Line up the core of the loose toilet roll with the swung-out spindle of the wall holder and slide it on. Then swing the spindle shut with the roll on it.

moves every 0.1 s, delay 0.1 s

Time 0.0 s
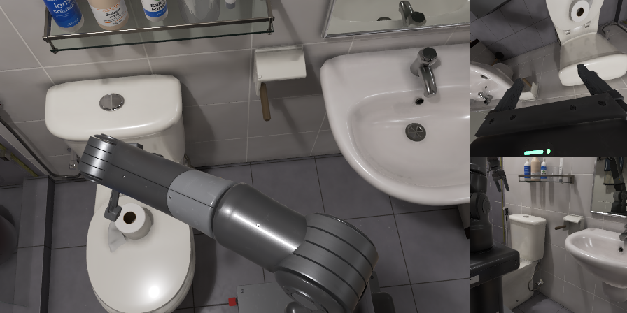C567 R454726340513595527401512502110e529635276

hold
R498508500500497502500
R494521501499493505500
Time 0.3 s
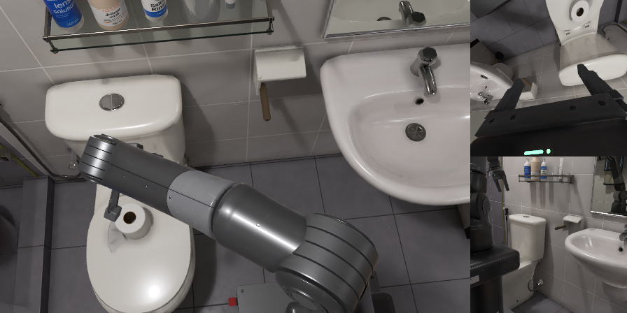C567 R454726340512595528401512501110e529635276

R490535501499490508500
R487546501499487511500
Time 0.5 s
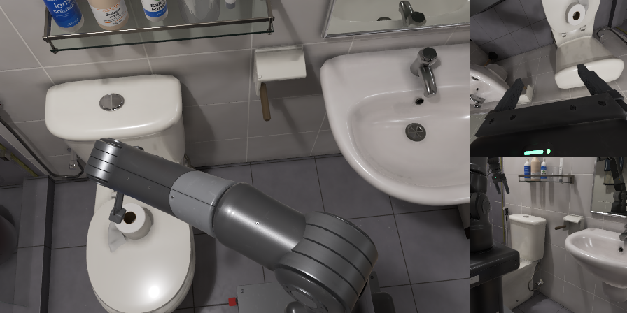C567 R452732340506596527400508495110e529635277

R486551500499486512500
R486552500500486512500
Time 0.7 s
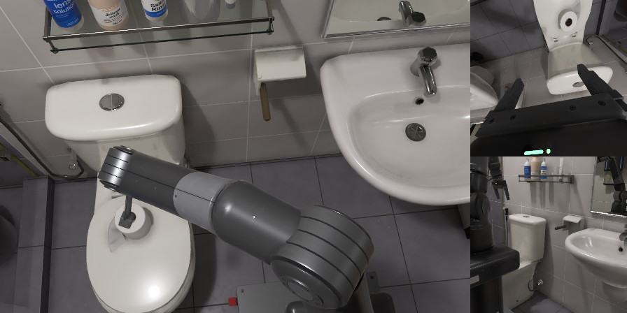C567 R450743340495596526401499485110e528636279

R486551499501487512500
R486552500501488511500
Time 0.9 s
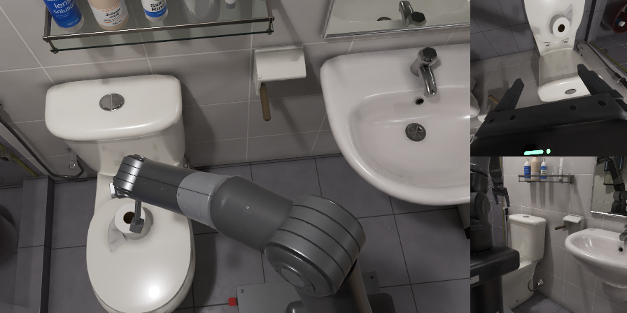C567 R446754340484596525404491475110e526638283

R486552500502488511500
R487552500503488510500
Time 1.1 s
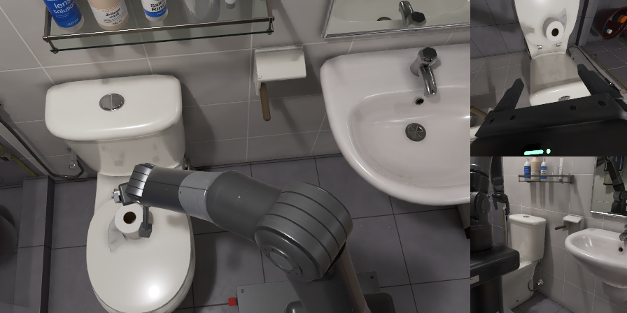C567 R443765340475594524407484466110e524641288

R488551499504489509500
R487551499505489509500
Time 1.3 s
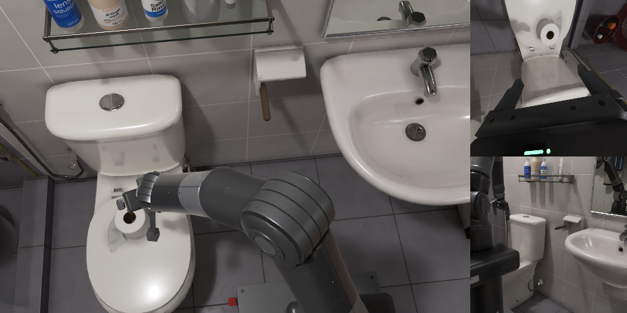C567 R441777340466591523412478458110e519645294

R487551500506489508500
R488552500507490507500
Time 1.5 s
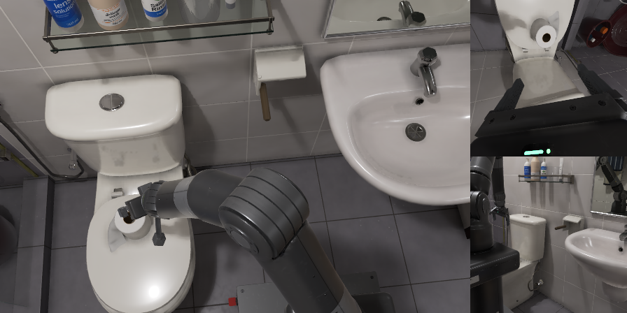C567 R438788340459588523417474450110e512650297

R487551501508490505500e446538497
R487551502510490504500e448543497
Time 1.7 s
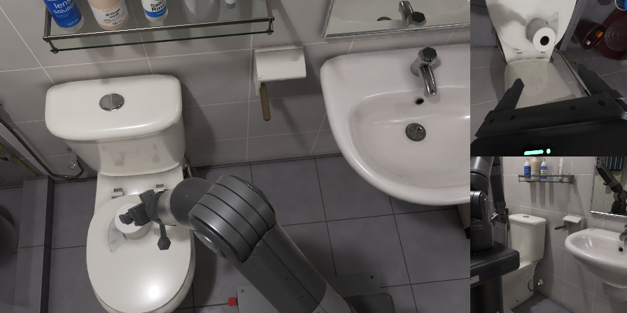C567 R435799340453585524422473443110e500657297

R488552504511490503500e448548494
R487551504512490502500
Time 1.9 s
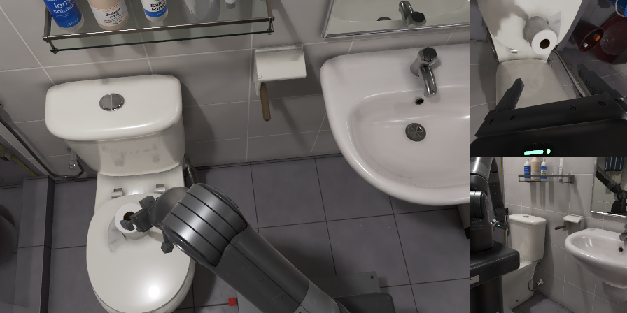C567 R432810340449582526428475435110e490666297

R486551505513490500500
R486551506515490497500
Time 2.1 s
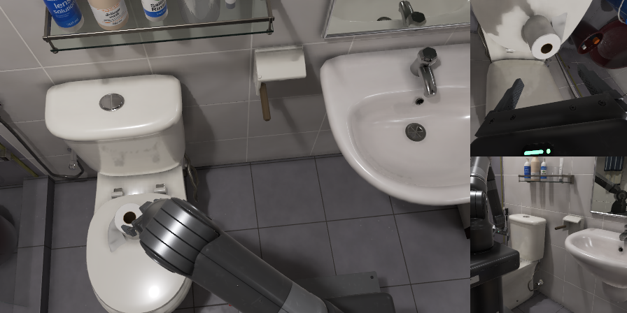C567 R430821341446579529433481428110e479677295

R487544507514491496500e463553479
R488534507512494496500e474543482
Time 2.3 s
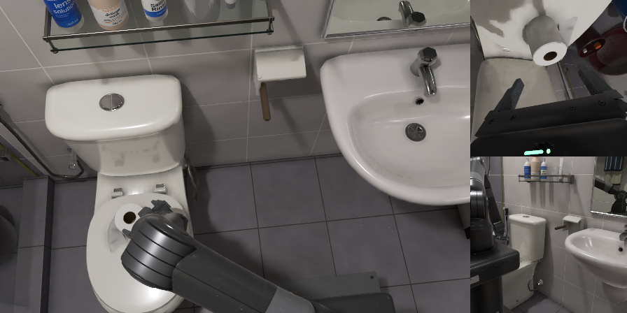C567 R427832342445577533439490421110e469690290

R492521506508497497500e484528486
R496508502e492512491
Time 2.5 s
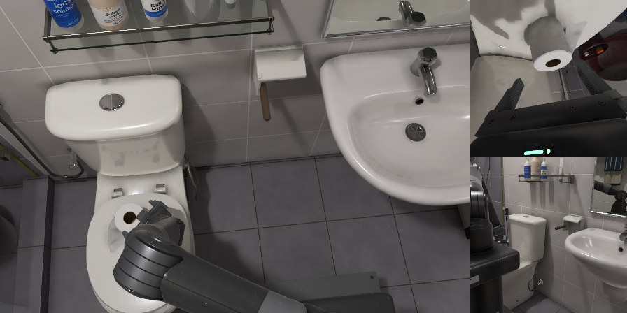C567 R424839344446575537442498419110e463699287

R499501501
R500500500
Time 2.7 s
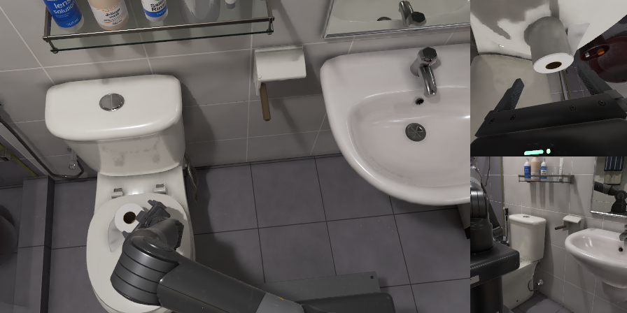C567 R424840344446575538442500419110e461702285

hold
R494505501
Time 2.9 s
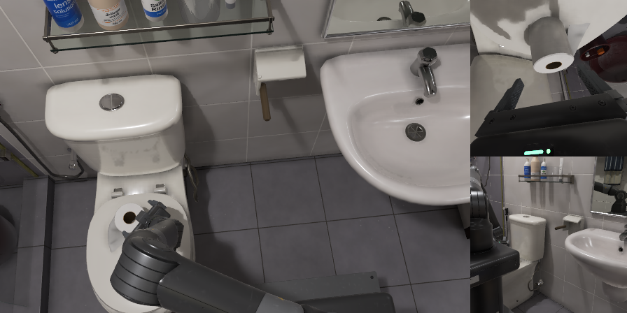C567 R424840344446575538442500419110e461703285

R485515502
R481523503
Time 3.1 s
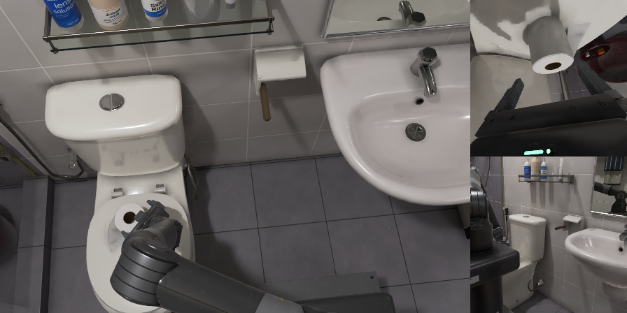C567 R422842345446575538442500419110e461704285

R483526506500500499500
R486526508e496528507
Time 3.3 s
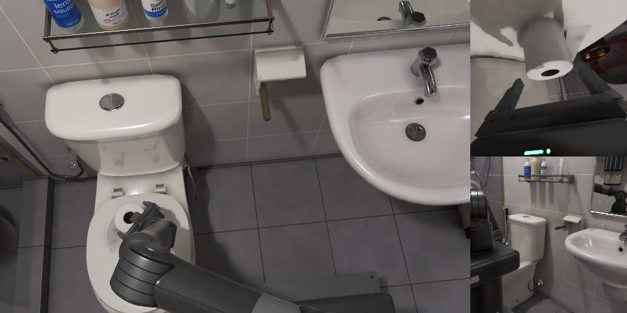C567 R418847345446575538442500418110e459709285

R489526508e498527508
R491521506e498523506
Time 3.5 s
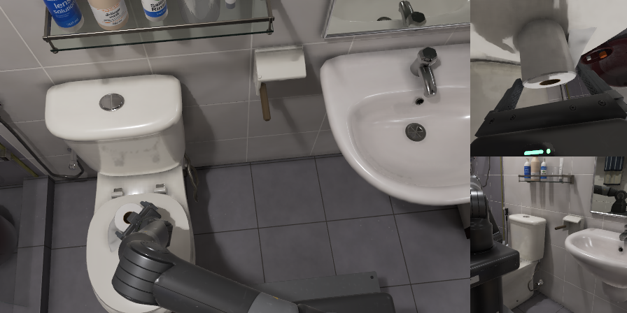C567 R415853347447576538442500418110e458715286

R494516504
R496510503
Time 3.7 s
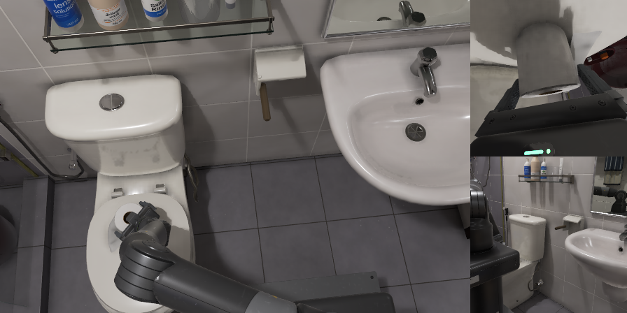C567 R413857348447576538442500418110e458720287

R498506502
hold
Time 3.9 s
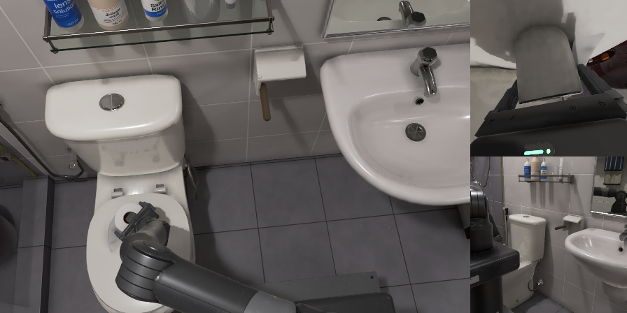C567 R412859349447576538442500419110e458723288

hold
R500500500500500500496
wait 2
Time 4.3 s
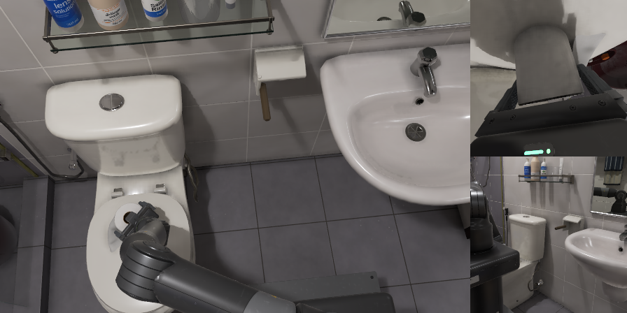C567 R412860349447576538442500419110e458724288

hold
R500499500500500500496
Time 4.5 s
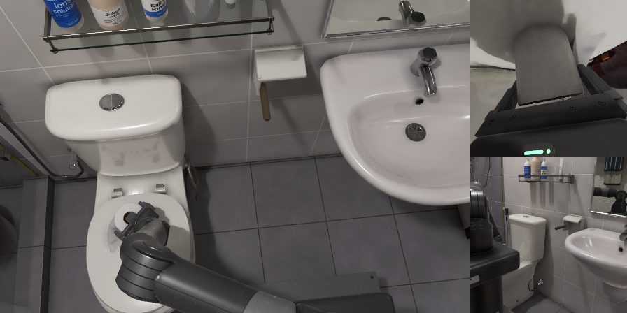C567 R412860349447576538442500419106e458724288

hold
R500500500500500500496
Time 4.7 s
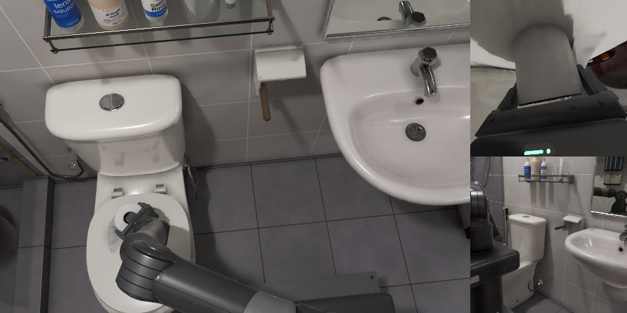C567 R412860349447576538442500419102e458724288

hold
R500500500500500500496
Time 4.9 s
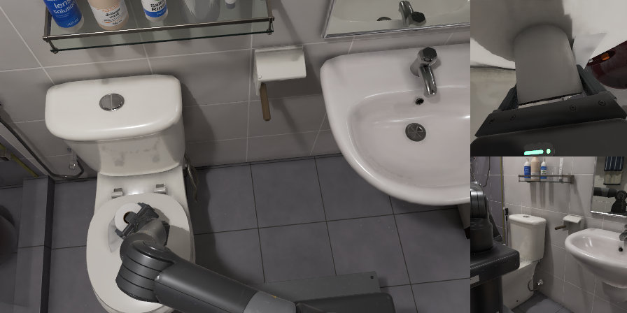C567 R412860349447576538442500419099e458724288

hold
R500500500500500500496
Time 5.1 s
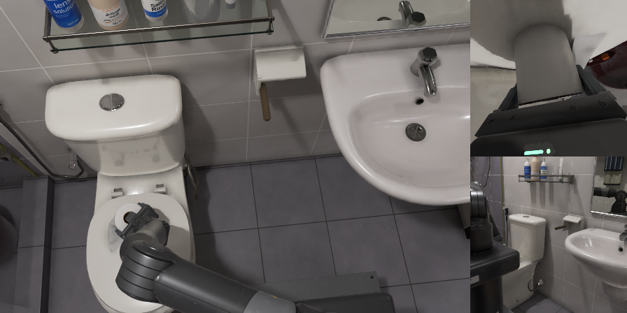C567 R412860349447576538442500419098e458724288

R500500500500500500506
R500500500500500500506
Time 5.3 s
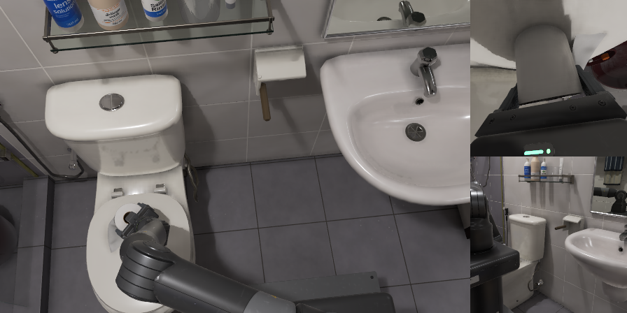C567 R412860349447576538442500419097e458724288

R500500500500500501506
R500500500500500501506
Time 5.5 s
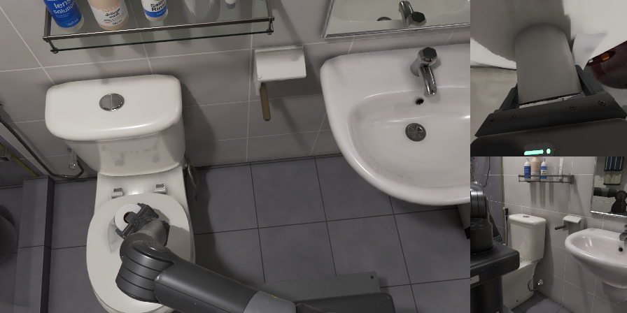C567 R412860349447576538442500419095e458724288

R500500500500500500506
hold
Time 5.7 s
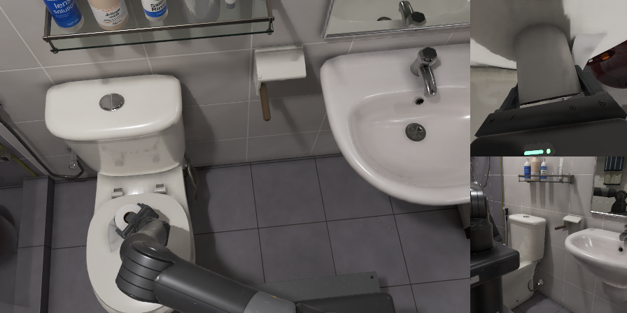C567 R412860349446575538442500419094e458724288

R500500500500500500506
hold
R500500500500500500506
R501498500
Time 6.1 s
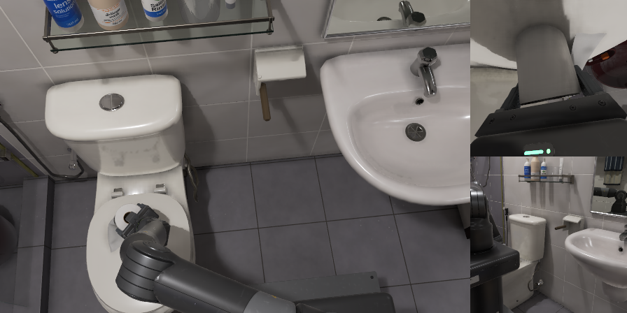C567 R412860349446575538442500419092e458724288

R503489501500500500506
R505479502499502501500
